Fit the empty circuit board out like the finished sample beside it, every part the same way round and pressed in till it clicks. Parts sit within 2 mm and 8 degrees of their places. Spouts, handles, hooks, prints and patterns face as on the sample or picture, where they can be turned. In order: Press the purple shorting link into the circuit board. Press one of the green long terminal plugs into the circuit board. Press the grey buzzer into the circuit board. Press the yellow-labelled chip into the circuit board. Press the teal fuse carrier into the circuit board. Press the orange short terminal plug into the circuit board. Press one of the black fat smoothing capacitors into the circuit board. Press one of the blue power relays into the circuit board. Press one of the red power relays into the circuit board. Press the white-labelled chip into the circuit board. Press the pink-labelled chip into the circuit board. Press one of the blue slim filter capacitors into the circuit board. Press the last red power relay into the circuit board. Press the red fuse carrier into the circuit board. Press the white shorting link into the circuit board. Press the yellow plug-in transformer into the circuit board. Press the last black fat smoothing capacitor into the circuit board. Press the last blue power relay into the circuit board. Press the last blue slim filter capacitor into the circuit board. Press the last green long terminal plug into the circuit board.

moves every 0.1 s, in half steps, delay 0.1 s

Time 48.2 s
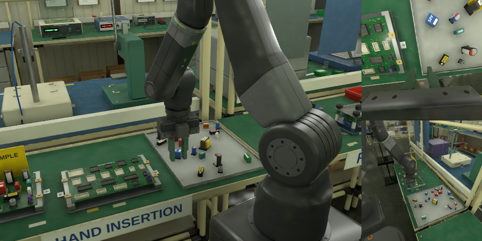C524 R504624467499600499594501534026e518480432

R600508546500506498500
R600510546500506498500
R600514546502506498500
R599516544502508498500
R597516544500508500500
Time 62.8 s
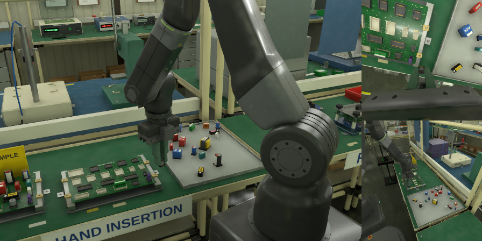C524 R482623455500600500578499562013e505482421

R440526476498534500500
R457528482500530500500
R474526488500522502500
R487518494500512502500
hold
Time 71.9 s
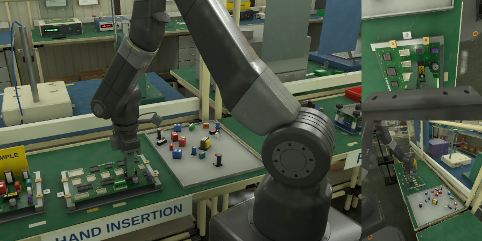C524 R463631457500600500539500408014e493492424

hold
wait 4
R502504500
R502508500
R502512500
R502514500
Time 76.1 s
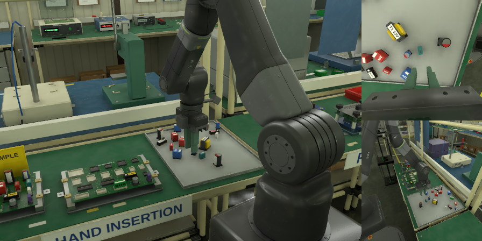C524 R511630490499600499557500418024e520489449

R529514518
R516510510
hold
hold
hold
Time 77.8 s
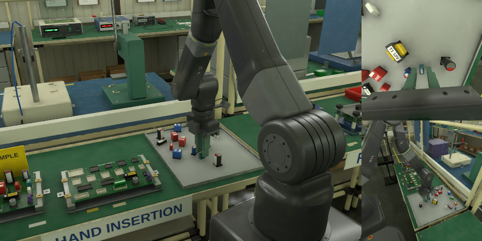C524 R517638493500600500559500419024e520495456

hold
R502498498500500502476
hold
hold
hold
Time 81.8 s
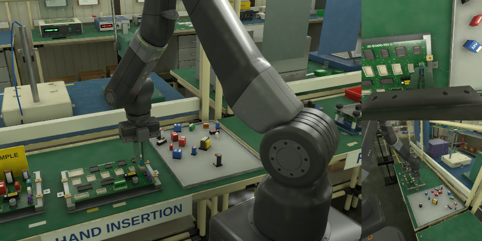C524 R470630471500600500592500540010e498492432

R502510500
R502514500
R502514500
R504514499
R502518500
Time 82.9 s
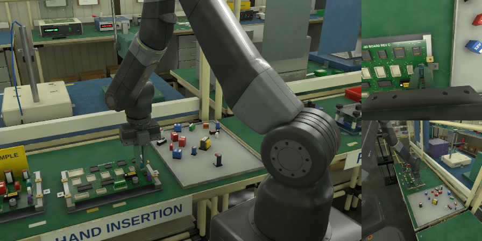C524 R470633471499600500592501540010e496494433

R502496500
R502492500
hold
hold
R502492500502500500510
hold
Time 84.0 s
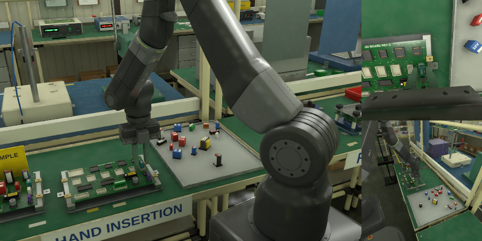C524 R470632471500600500592500540020e497493432

R505480503500502500500
R512470512
R520470525500504500500
R533476546498506500506
R544480566500510500500
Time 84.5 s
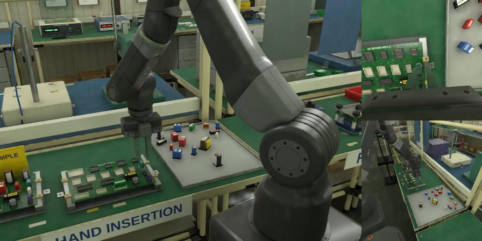C524 R473626475500600500593500538020e502490434

R554484581500512500513
R559488588500512500500
R562494592500512500500
R562498590502512500500
R562504590502512500500
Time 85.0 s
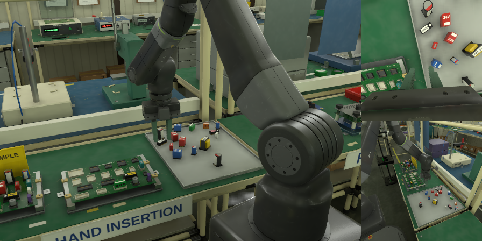C524 R488623498500600499596500528033e512492447

R562506590500512500500
R562508592500514500500
R560510590502514500500
R560512590502512500500
R560514590502512500500
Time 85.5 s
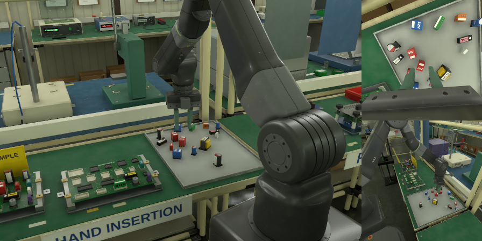C524 R503625520500600500599500517033e519498459

R560516590500512500500
R559516586500512500500
R552516577502510500500
R541516563502508500500
R531516544502506498500
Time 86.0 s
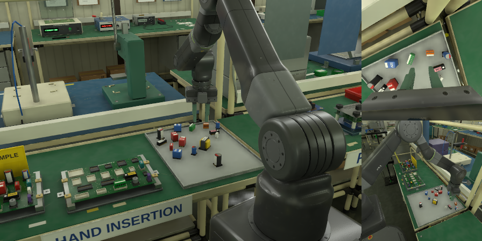C524 R520630545499600500600501506033e528512476

R520514529502504498500
R510510515500502500500
hold
hold
hold
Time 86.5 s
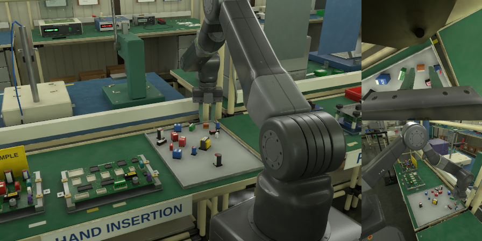C524 R524633551500600499600500503033e529516479

hold
hold
R497498496
hold
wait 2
R498510498
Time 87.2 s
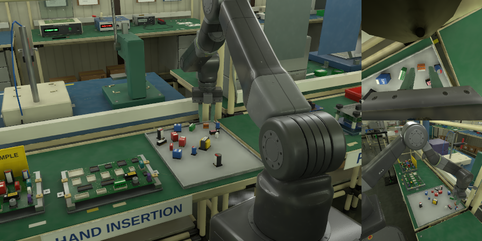C524 R523633550500600499600500503033e529516479

R496522499
R498524498
R500514498
R500504498
hold
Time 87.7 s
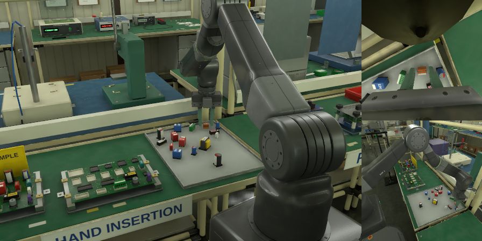C524 R523638551500600499600500503033e528519480

R499498496502498500467
hold
R500498498500500500500
hold
hold
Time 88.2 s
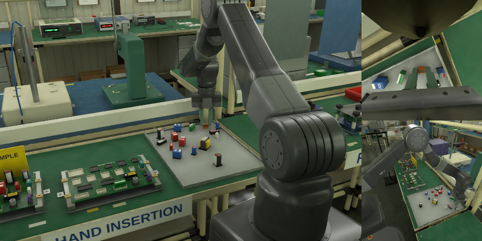C524 R523638551500600500600500504020e528519480

hold
R499496496
R494484489
R487470480500498500500
R474460461500496500500
R463460443500494500500
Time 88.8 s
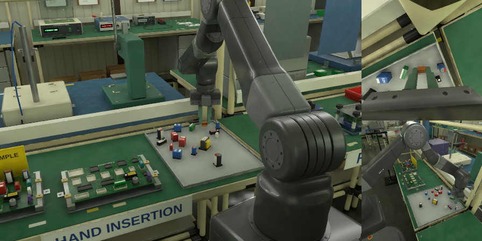C524 R520633546500600500600500505020e527513476

R451460426500492500500
R443462415500492500500
R440466410500492500500
R440468408500492500500
R440472410498492500500
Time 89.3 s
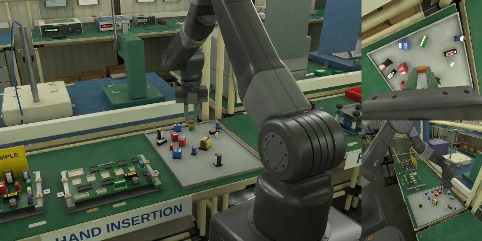C524 R505624525500600501599500512020e520499461

R440474410498492500500
R440476410500492500500
R440478410500490500500
R440484410498490500500
R440488410498492500500
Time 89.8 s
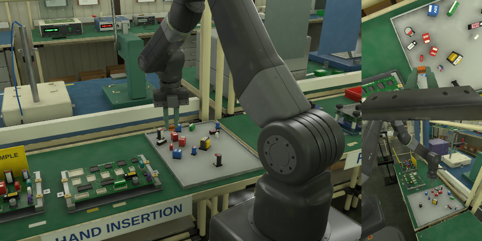C524 R488618501500600500598500520020e513490445

R440490410500492502500
R440492410500492502500
R440496410498492500500
R440502410498492500500
R441506412500490500500
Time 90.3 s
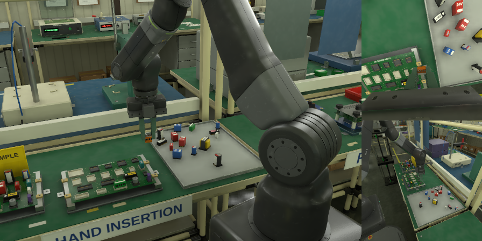C524 R472617477500600500596500527020e506486430

R443510411500490500500
R442514409498492502500
R443520411498492502500
R443524413500492500500
R446528417500492500500
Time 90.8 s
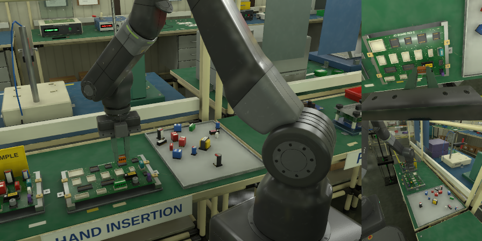C524 R455622454501600500594499535020e496488418

R453530430500492502500
R466532444498494502500
R478528463
R487522478500498500500
R495510491
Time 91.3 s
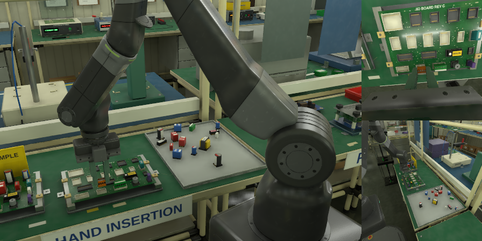C524 R446630441500600500592500539020e487493412

hold
hold
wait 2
R504498499
R506498501
hold
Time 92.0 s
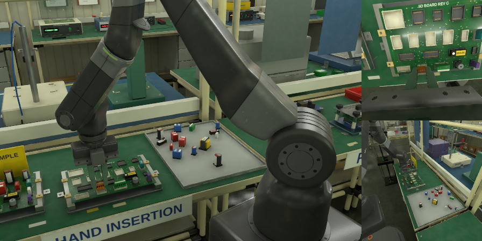C524 R446630441500600500592500540020e486493412

hold
hold
R504504499
R504510499
R504514499
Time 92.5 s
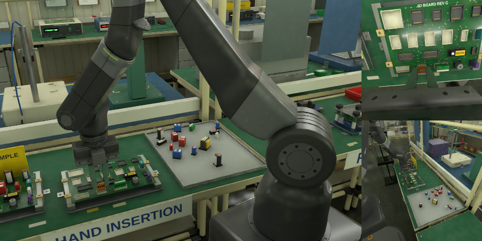C524 R446631441500600500592500540020e486494412

R502514500
R502516500
R502522500
R502528500
R502532500
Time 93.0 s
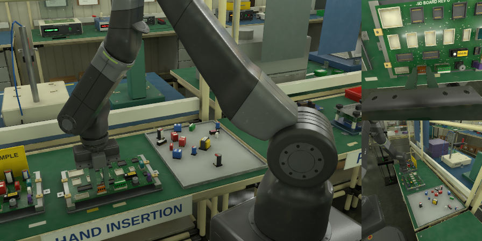C524 R446633440500600500592500540020e485495412

hold
hold
R502512502
R502494502
R502490502
hold
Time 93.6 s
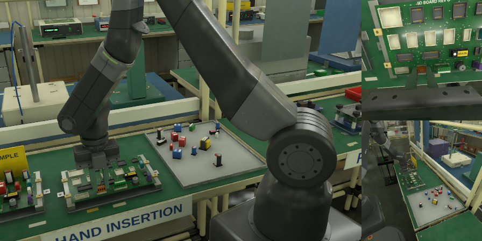C524 R446633440500600500592500540020e485495412

hold
R502490500500500500510
hold
hold
hold
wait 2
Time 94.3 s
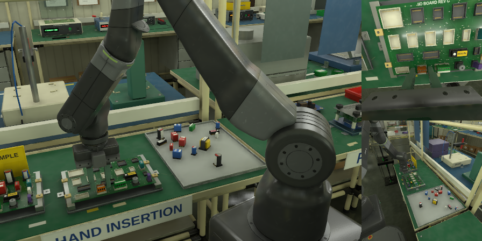C524 R446631441500600500592500540030e486494412

R504494501
R506482501
R517474506
R532474514
R550476527500498500503
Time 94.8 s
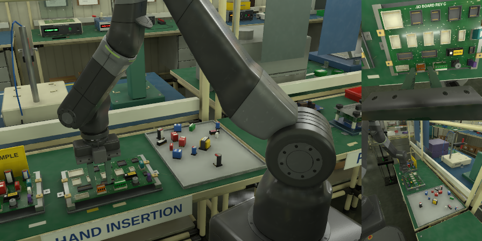C524 R448628441500600500592500540030e490490412

R570478536
R585482544500498500504
R594486547500496500500
R596490549
R596492549500498500500
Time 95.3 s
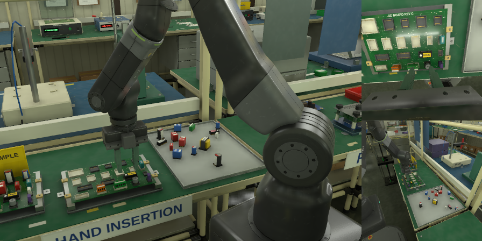C524 R469623452500600500591500542034e502484419

R596496549500498500500
R596498549502496500500
R596500549
R596502549500498498500
R594506551500496498500
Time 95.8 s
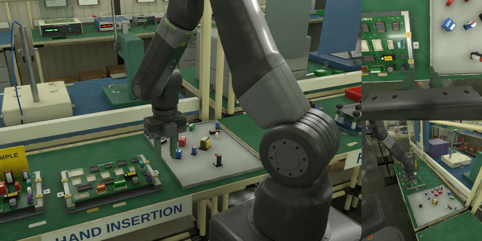C524 R494623465499600500590501544034e514481429

R594508551
R594510549502498500500
R591512545502498500500
R583512541
R568514535500498498500
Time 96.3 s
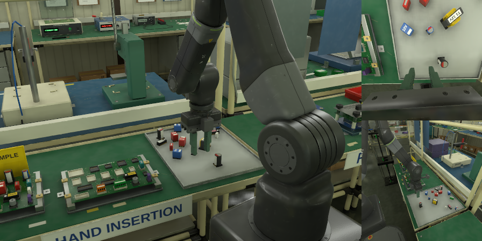C524 R519625478499600500589501546034e526482442

R548514525
R531514516502498500500
R517510508
hold
hold
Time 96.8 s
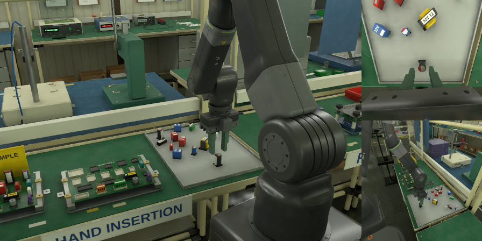C524 R529629483500600500588500548034e529485447

hold
hold
hold
R498500498
hold
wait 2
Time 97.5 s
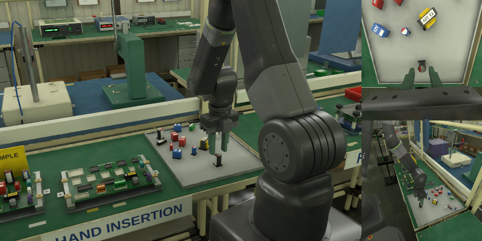C524 R529629483500600500588500548034e528485447

R502516498500502500500
R502532498
R500532498
R500520498
R502508498
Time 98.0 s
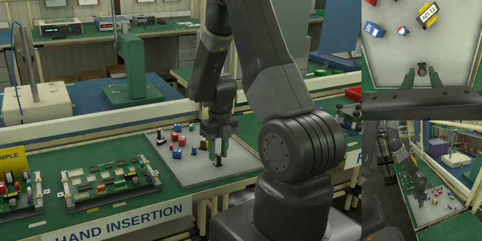C524 R529635483500600500588500547034e526488451

R502502498
hold
R500498498500502500466
hold
R500498498500500500500
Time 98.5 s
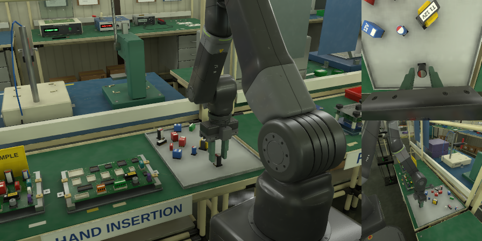C524 R529635483500600500589500546034e526489452

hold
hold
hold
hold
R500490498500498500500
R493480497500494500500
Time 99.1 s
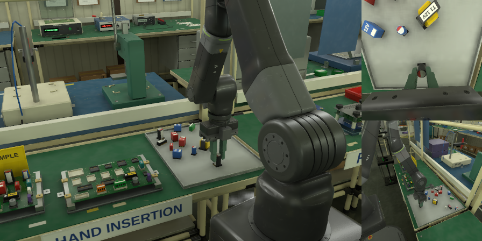C524 R528635483500600500588500547020e526489452

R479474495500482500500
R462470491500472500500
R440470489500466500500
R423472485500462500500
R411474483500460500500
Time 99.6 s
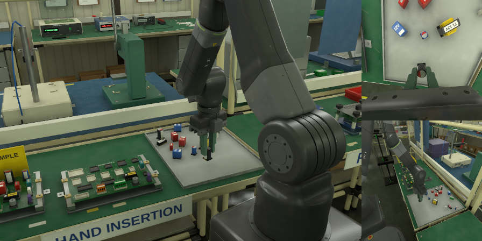C524 R518628481500600500576500565021e524485445

R407476483500462502500
R405480484500462502500
R407482483500462500500
R406486481500462500500
R406488481498462502500
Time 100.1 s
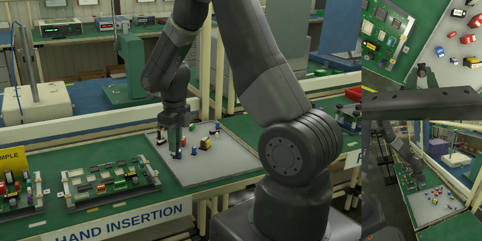C524 R493623477501600500548499588020e514484435

R406492481498462502500
R405494484500462500500
R405498484500460500500
R407500483500460502500
R407502483500462502500
